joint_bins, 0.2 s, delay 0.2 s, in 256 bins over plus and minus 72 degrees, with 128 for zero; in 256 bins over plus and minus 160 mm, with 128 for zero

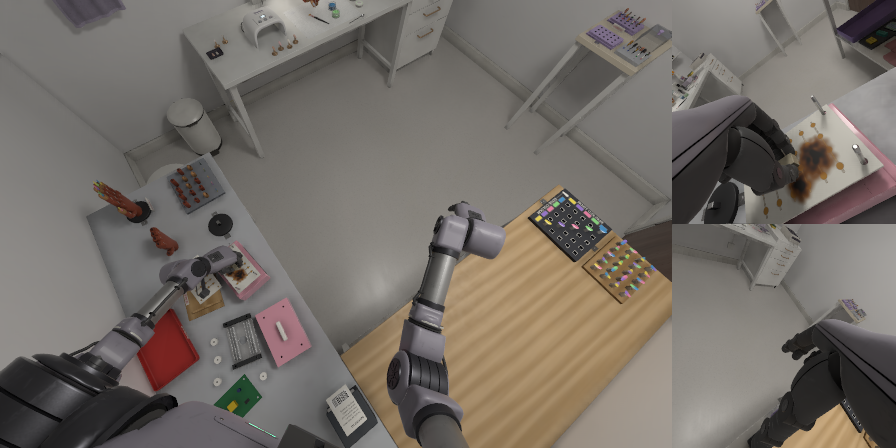R joints 20 -12 81 -12 -64 2, 597 -185 315, 0 0 -100, 100 0 0, 96, tips 15 -12 123, 26 105 124, 5 106 125, -16 106 122, -40 102 103. L joints -24 32 82 69 -30 -55, 264 435 100, 0 0 -100, -92 40 0, 9, tips 15 -34 124, 21 -58 125, 5 -58 126, -11 -40 58, -27 -38 54. Torso joints 745. Base. Camera 212 21 1052, 34 14 -93, 38 -93 0

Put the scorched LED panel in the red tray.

128 128 128 128 128 128 255 128 128 128 128 128 128 128 128 128 128 128 128 128 128 128 124 131 136 123 129 137 0 128 128 128 128 128 128 128 128 128 128 128 128 128 127 127 128 128 128 128
